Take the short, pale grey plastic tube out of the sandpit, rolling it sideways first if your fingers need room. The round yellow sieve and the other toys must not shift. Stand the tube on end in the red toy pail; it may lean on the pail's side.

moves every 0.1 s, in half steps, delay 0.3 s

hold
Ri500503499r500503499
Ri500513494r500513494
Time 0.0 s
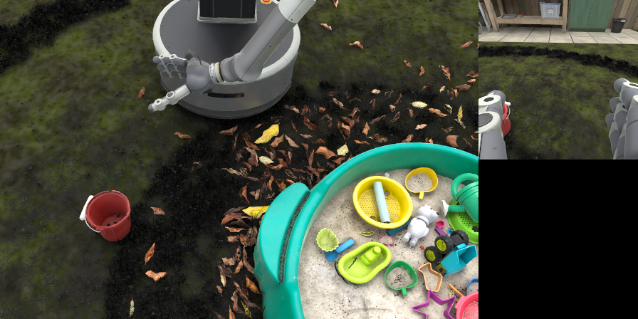C555 R447738488405533501502503600152t500408676i530590678m500590678r470590678e562637523

Ri500520490r500520490
Ri500527483r500527483
Ri500521485r500521485
Ri500513489r500513489
Ri500507494r500507494
hold
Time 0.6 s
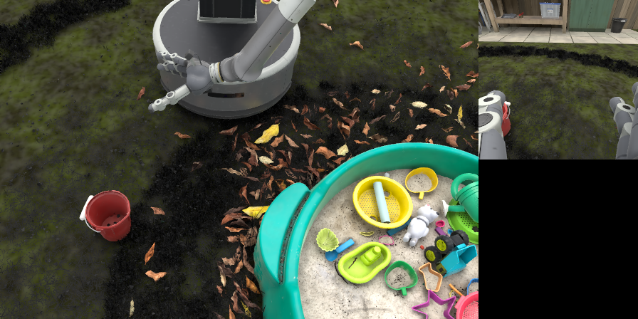C555 R447738488405533501502503600152t500407676i530618663m500590678r470618663e562637523

hold
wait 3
R500498500e503502502
Re504502500
hold
Re503502502
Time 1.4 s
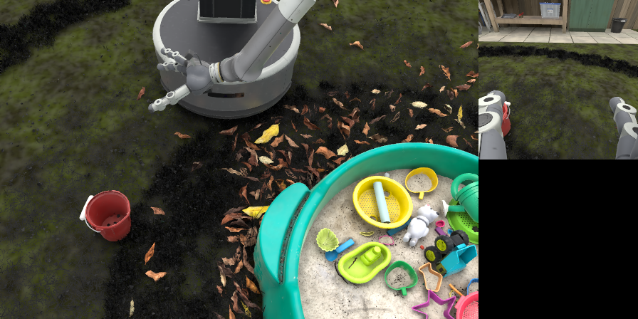C555 R447738488405533501502503600152t500407676i530625657m500590678r470625657e562637523

Re503502502
Re504504500
Re504504500
Re507506504
Re507504504
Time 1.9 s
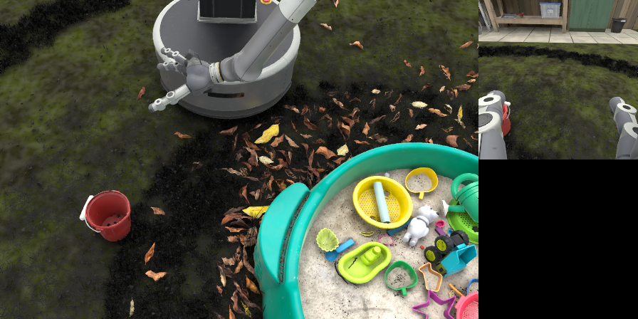C555 R447738488406533501502503600152t500407676i530625657m500590678r470625657e563638523

Re505506503
Re506502501
Re505506503
Re507506504
Re507506504
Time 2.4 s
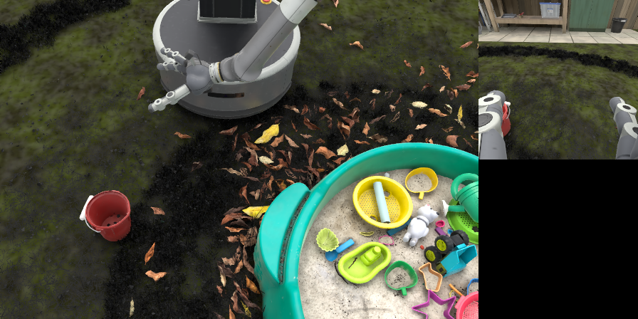C555 R447738488406533501502503600152t500407676i530625657m500590678r470625657e565639524

Re504506505
Re502504504
Re503506506
Re505508507
Re505506507
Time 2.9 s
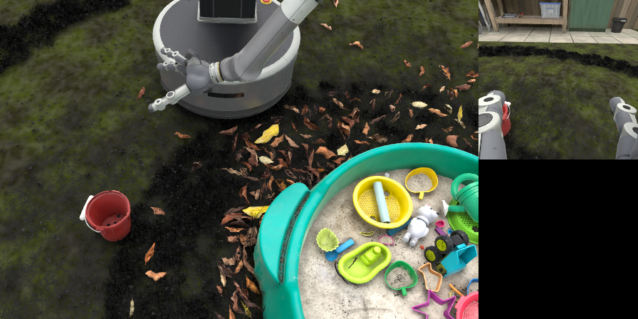C555 R447738488406533501502503600152t500407676i530625657m500590678r470625657e566641525

Re503506506
Re502506508
Re502508508
Re502506508
Re502506508
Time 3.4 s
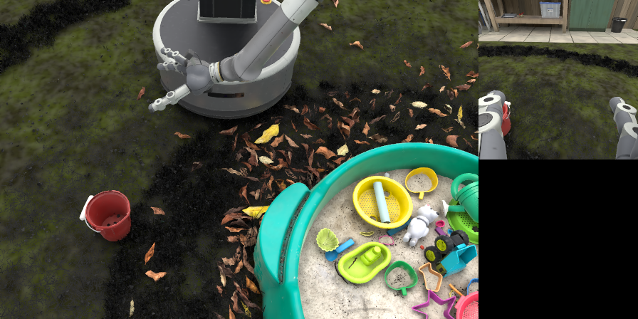C555 R447738488406533501502503600152t500407676i530625657m500590678r470625657e567642527

Re501506510
Re501508510
Re501508510
Re499506509
Re498506511
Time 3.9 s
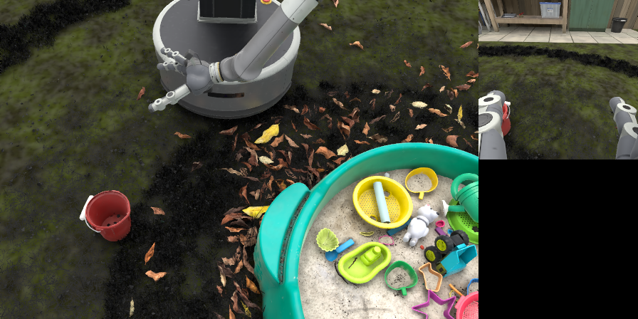C555 R447738488406533501502503600152t500407676i530625657m500590678r470625657e567644529

Re499508513
Re499510513
Re499508513
Re497508512
Re496510514
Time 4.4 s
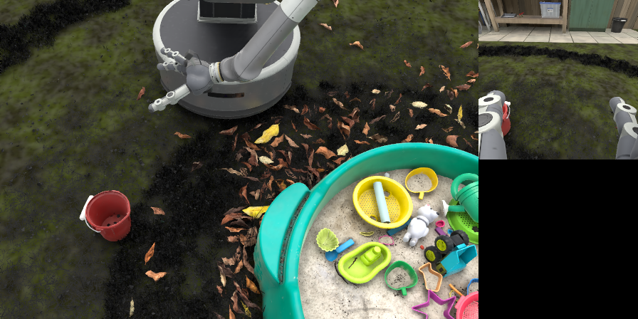C555 R447738488406533501502503600152t500407676i530625657m500590678r470625657e567646533

Re497510517
Re497510517
Re495510516
Re495512516
Re497512517
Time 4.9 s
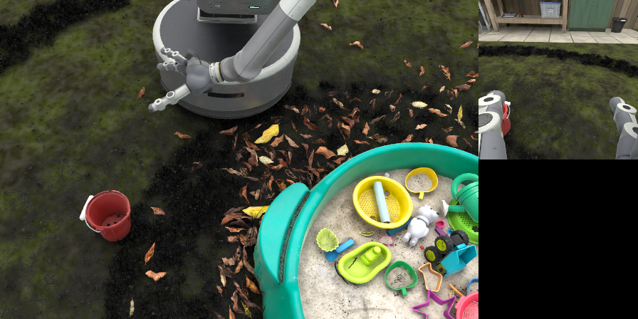C555 R447738488406533501502503600152t500407676i530625657m500590678r470625657e566648537

Re495512516
Re494512518
Re493512519
Re493514519
Re494514518
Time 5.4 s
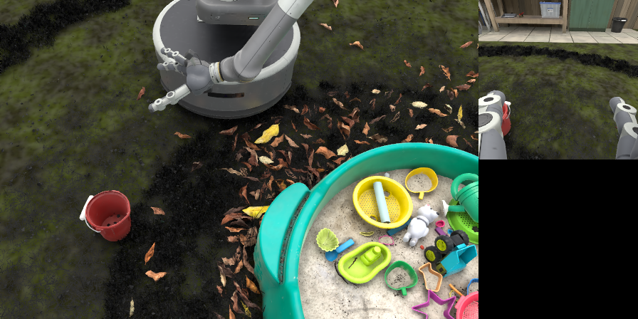C555 R447738488406533501502503600152t500407676i530625657m500590678r470625657e565650542

R500502500e495514516
Re495512513
Re495510513
Re496510511
Re497510510
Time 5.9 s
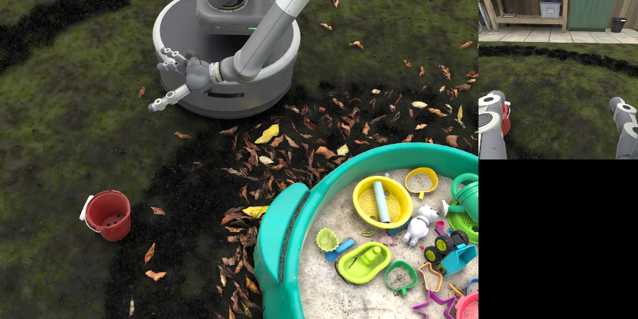C555 R447738488406533501502503600152t500407676i530625657m500590678r470625657e563653546

Re497510510
hold
R500502500e498508508
Re498508508
hold
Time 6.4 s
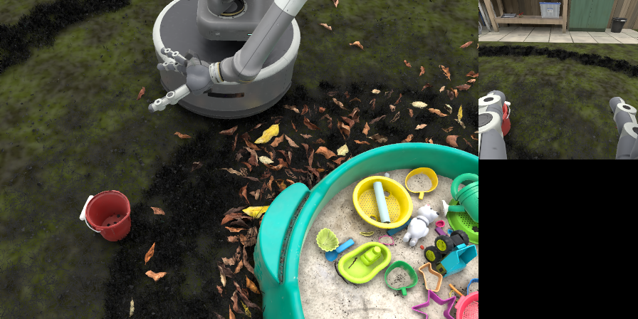C555 R447738488406533501502503600152t500407676i530625657m500590678r470625657e561655549

hold
Re499504502
hold
hold
hold
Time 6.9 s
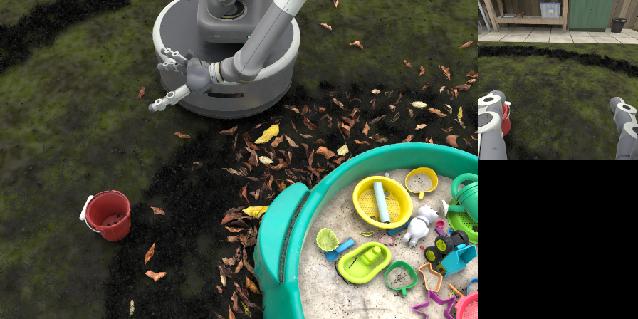C555 R447738488405533501502503600152t500407676i530625657m500590678r470625657e561656551

hold
R519502495499494502500t500508500m500492500
R541502489495488504500t500512500m500488500
R559504481494482506500t500511499m500489499
R570506478494480506500t500509499m500490499
R587506474492476507500t500507500m500489500e548526558
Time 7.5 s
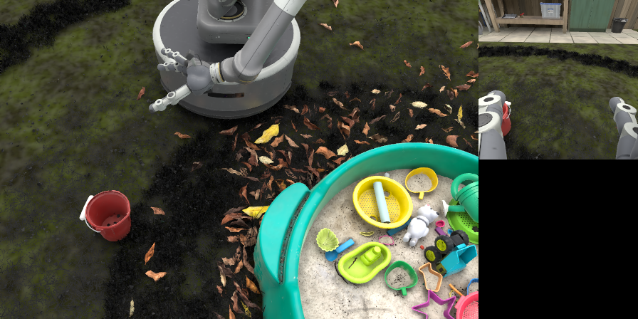C555 R450738487405532497498504600149t500412677i530625657m500585679r470625657e563657554

R595508472489472507500t500507500m500488500
R589508473492468507500t500507500m500488500
R578506476494468506500t500507500m500488500
R570506478495466504500t500507499m500488500
R567506481498464503500t500508499m500488500
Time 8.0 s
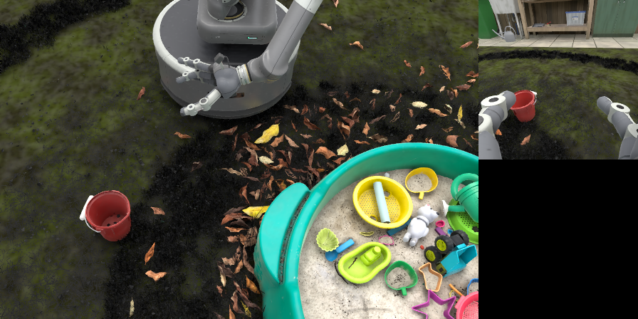C555 R473740480407525474476511596117t500426676i530625657m500566678r470625657e575664569

R564506481498462503500t500509500m500488500e532538569
R567506481498462503500t500509500m500488500e533550570
R568506479498464503500t500510500m500488500e533558570
R569508477499464502500t500510500m500488500
R571508476499462502500t500510500m500488500
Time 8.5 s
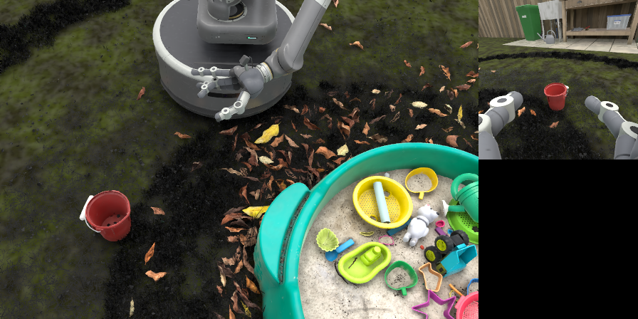C555 R492741473420520443444512582088t500437676i530625657m500548678r470625657e584673588

R572508479499464502500t500510500m500489500e528606572
R556506484499472502500t500512500m500495500e519590555
R540504486500480500500t500512500m500496500e511568537
R531504490500486500500t500512500e507546525
R530502492500486500500t500512500e500508512
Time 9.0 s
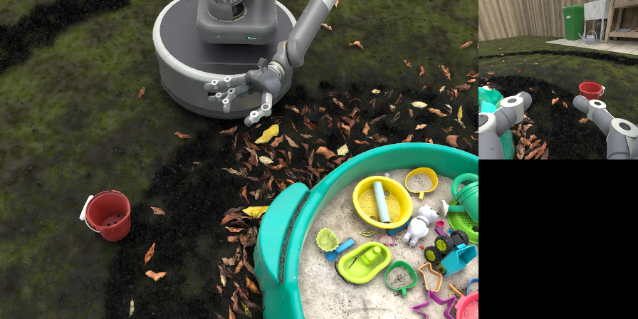C555 R512743467443517420420512559057t500451676i530625657m500530678r470625657e592695605

R531504490500486500500t500502499m500496499e494464494
R549508482502480501500t500501500m500501500
R572510475502470501500t500502500m500498500
R589512470503466502500t500510498i500496504m500488497r500496504
R597512468505464503500t500517496i500493506m500478492r500493506
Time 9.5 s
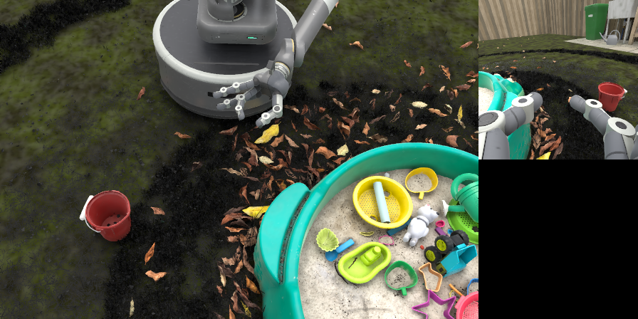C555 R521744463455517412413511547040t500464676i530625657m500527678r470625657e591693606

R601514466505466503500t500501500i500500499m500502500r500500499
R599516465507470504500t500498502i500503497m500512504r500503497
R599516465507472504500e494482474
R598516466509474505500m500507502e492480470
R598518466510478506500e486468460
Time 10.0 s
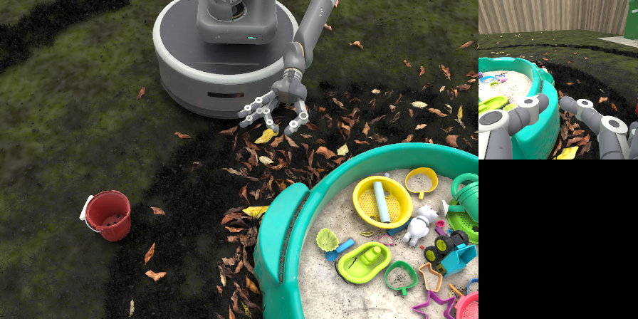C555 R547748455482520404402507520021t500473674i530621660m500517675r470621660e587679598

R596520465512480507500e487472458
R597522464511482509500e495492465
R599522465511486509500
R596526465514488508500e502508469
R595528467516490509500e503512467
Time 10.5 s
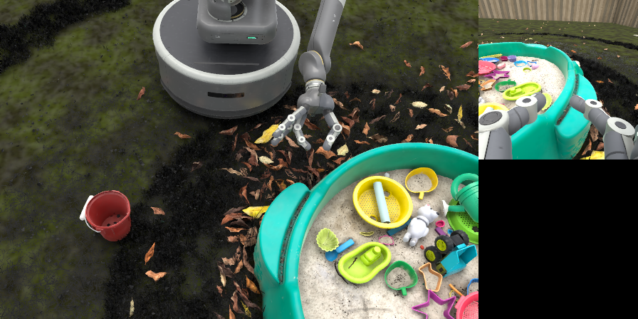C555 R574753445501529404400500499035t500470676i530625657m500528678r470625657e586676589

R593530466515492511500e510532471
R597534468515494511500
R593538466516496509500
R592544468517496510500
R584548470516496509500
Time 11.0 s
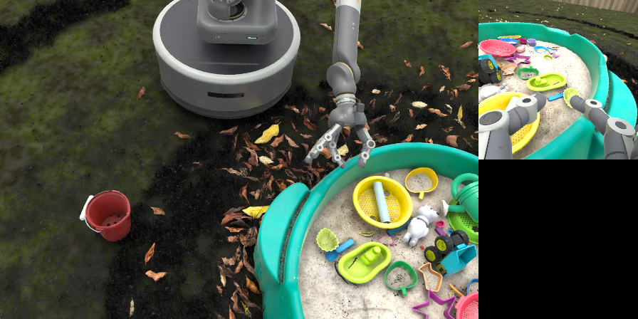C555 R601762435506541409401491490035t500470676i530625657m500528678r470625657e589686583

R574548476514496508500
R560544479512498507500
R545540482510498506500
R528528488507498504500
hold
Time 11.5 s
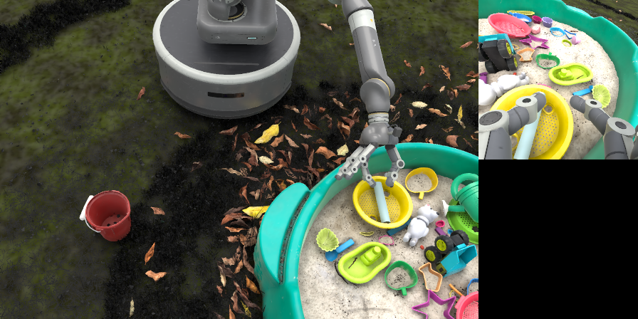C555 R623775428504554416402484486035t500470676i530625657m500528678r470625657e592708574

R502500501
hold
R500500500
R501508494
R503524488
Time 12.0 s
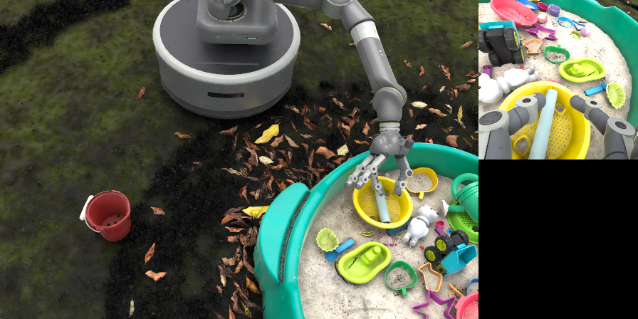C555 R628780426503558418403482484035t500470676i530625657m500528678r470625657e592712570

R502538480
R502542476
R504546477
R504548477501498498500
R503544479
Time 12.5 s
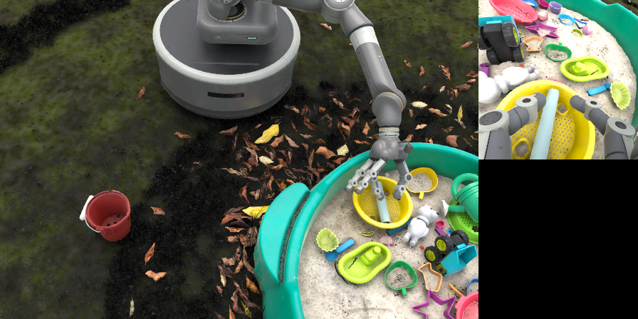C555 R629785422502558418403482484035t500470676i530625657m500528678r470625657e590718565

R501538482
R502530489
R500520493
R498512496
R489506498
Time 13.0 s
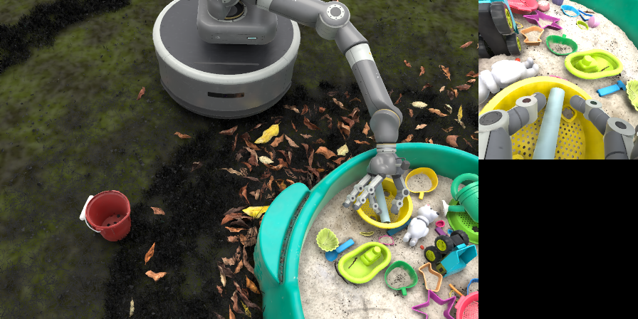C555 R630797417503558419403483484035t500470676i530625657m500528678r470625657e587728558

R498500499
R523498500
R519498499
R487500499
R484500500
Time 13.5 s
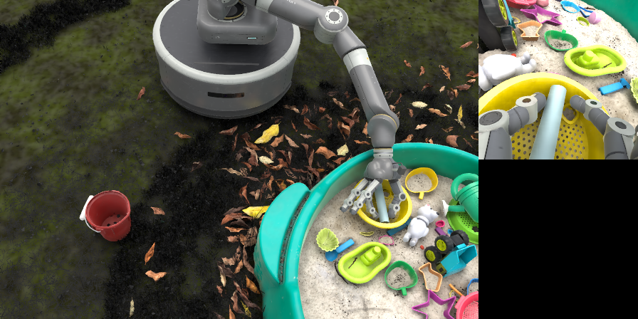C555 R630800416504558419403483483035t500470676i530625657m500528678r470625657e586730557

R513500501
R513500501
R486500501
R486498501
R513498501
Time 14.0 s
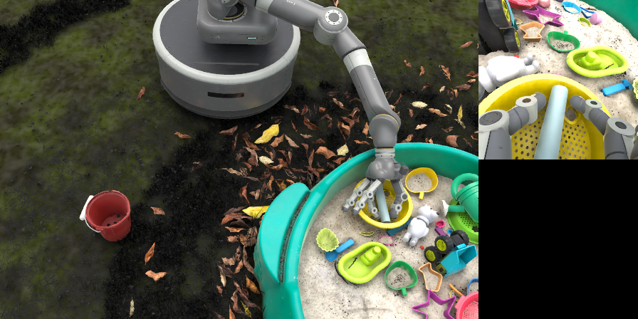C555 R632800416504558419403483483036t500470676i530625657m500528678r470625657e586730557

R512500500
R487500499
R487500499
R512500500
R512500500
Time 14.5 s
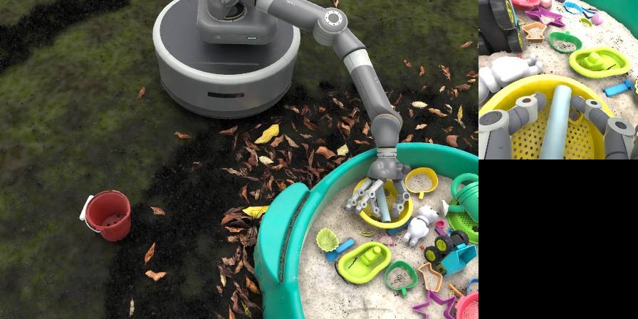C555 R630800416503558419403483484036t500469676i530625657m500528678r470625657e587729557

R488500500
R488500500
R512498500
R512498500
R488500500
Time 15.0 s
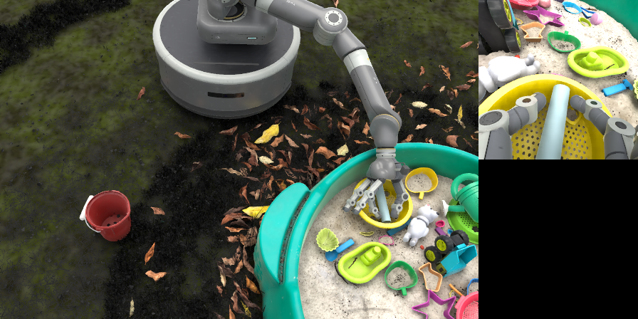C555 R629800416503558419403483484036t500469676i530625657m500528678r470625657e587729558

R488500500
R512498500
R509500501
R488500500
R488498500
